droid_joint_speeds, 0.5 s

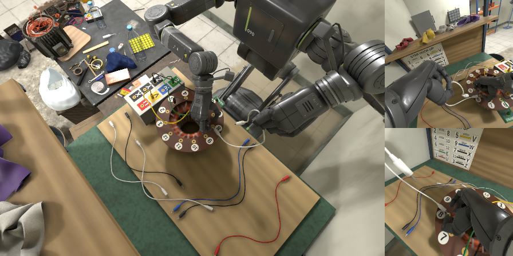R joints 86 16 -77 102 58 -65 84, 461 136 176, -16 48 -86, 97 26 -4, 15, tips 17 26 106, 17 68 108, 6 43 74, -10 40 66, -21 39 59. L joints 114 69 -66 113 92 -79 54, 444 250 398, 16 -37 -91, -98 0 -17, 0, tips 18 -40 107, 20 -51 108, 6 -45 63, -10 -43 56, -22 -42 51. Torso joints 261. Base. Camera 687 294 832, -23 -29 -93, -74 67 -2

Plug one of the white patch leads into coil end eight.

[0.15, 0.08, -0.01, 0.01, 0.15, -0.12, -0.33, 0.85, 0.000, 0.000, 0.000, 0.000, 0.000, 0.000, 0.000, 0.000, 0.000, 0.000, 0.000, 0.000, 0.000, 0.000, 0.000, 0.00, 0.00, 0.00, 0.00, 0.00, 0.00, 0.00, 0.99, 0.000, 0.000, 0.000, 0.000, 0.000, 0.000, 0.000, 0.000, 0.000, 0.000, 0.000, 0.000, 0.000, 0.000, 0.000, 0.000, 0.000, 0.000, 0.000]
